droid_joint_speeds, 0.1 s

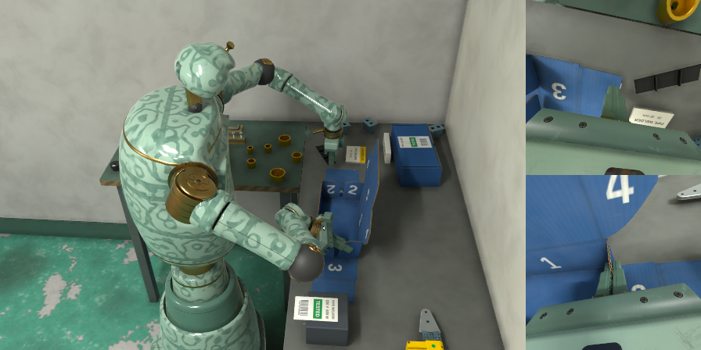R joints 71 23 -112 111 36 -110 148, 479 -79 55, 82 -6 -57, -7 -100 -1, 2. L joints 82 58 -99 90 104 -82 46, 484 367 49, 0 1 -100, 21 98 1, 0. Torso joints 322. Base. Camera 260 -1200 1222, -2 79 -61, 100 -2 -5

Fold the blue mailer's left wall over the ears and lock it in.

[0.00, 0.00, 0.00, 0.01, 0.00, 0.00, 0.00, 0.97, -0.07, 0.00, 0.01, -0.19, 0.00, 0.10, 0.13, 1.00, 0.000, 0.000, 0.000, 0.00]
